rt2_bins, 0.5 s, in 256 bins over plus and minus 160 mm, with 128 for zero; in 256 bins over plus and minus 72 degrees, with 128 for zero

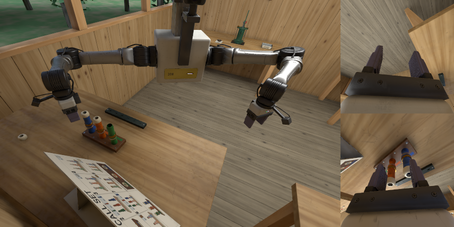R 380 -550 186, -1 1 -100, -91 -40 0, 52. L 523 246 199, 0 0 -100, 21 -98 0, 60. Base. Camera 963 -243 692, -72 16 -67, 16 98 6

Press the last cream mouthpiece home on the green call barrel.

0 110 18 125 128 128 118 115 128 128 128 128 128 128 93 128 128 128
